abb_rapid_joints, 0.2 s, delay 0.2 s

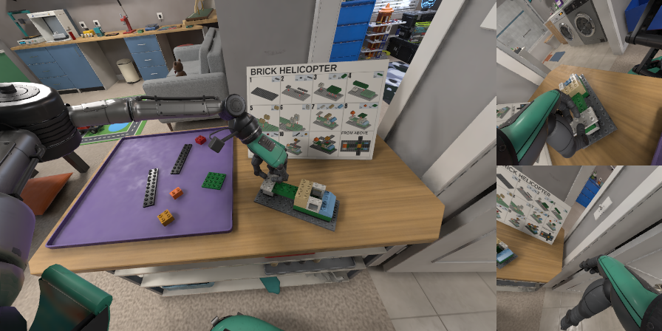R joints 76 79 -13 128 -89 107 -137, 390 -303 357, 0 0 -100, 100 -1 0, 96, tips 15 -12 123, 21 106 124, 4 106 125, -13 107 122, -28 104 102. L joints 109 51 -109 98 126 -55 -65, 497 122 61, 0 0 -100, 10 100 0, 5, tips 18 -31 106, 18 -58 108, 6 -43 74, -10 -40 66, -21 -39 59. Torso joints 167. Base. Camera 180 32 459, 63 30 -71, 36 -93 -8
T_ROB_R: MoveAbsJ [76.3,79.0,-12.7,128.5,-89.2,107.3,-137.0], vmax, fine, tool0;
T_ROB_R: g_MoveTo 96.0;
T_ROB_R: Set_thumb [15.0,-12.0,123.1];
T_ROB_R: Set_index [21.1,105.7,124.2];
T_ROB_R: Set_middle [4.0,106.3,125.3];
T_ROB_R: Set_ring [-12.5,106.7,121.6];
T_ROB_R: Set_little [-28.2,104.4,102.2];
T_ROB_L: MoveAbsJ [109.0,51.2,-108.8,97.8,125.8,-54.9,-64.8], vmax, fine, tool0;
T_ROB_L: g_MoveTo 4.6;
T_ROB_L: Set_thumb [17.6,-31.2,106.3];
T_ROB_L: Set_index [18.4,-58.5,107.6];
T_ROB_L: Set_middle [5.8,-43.2,74.0];
T_ROB_L: Set_ring [-9.5,-39.9,66.2];
T_ROB_L: Set_little [-21.3,-38.9,59.3];
Set_torso [166.6];
Set_base [0.0,0.0,0.0];

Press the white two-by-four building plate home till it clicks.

T_ROB_R: MoveAbsJ [76.5,78.8,-12.9,128.4,-89.3,107.4,-137.0], vmax, fine, tool0;
T_ROB_L: MoveAbsJ [108.0,50.9,-108.9,97.5,125.4,-54.2,-65.1], vmax, fine, tool0;
T_ROB_L: g_MoveTo 0.2;
T_ROB_L: Set_thumb [18.7,-43.5,101.1];
T_ROB_L: Set_index [20.0,-50.0,103.7];
T_ROB_L: Set_middle [6.3,-43.2,69.7];
T_ROB_L: Set_ring [-9.5,-40.2,61.9];
T_ROB_L: Set_little [-20.5,-40.0,55.2];
Set_base [0.0,-0.1,0.0];
